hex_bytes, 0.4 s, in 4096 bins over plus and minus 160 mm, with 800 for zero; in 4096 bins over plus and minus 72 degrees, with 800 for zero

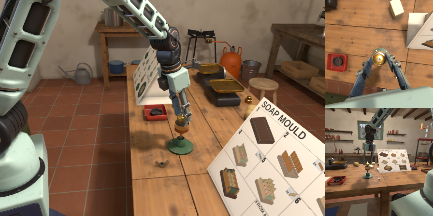R 81 428 760, 25 96 14, 49 0 -87, 50. Camera 577, 1 47 88, 100 -3 0

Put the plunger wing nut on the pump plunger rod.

82A80574E800800800A49
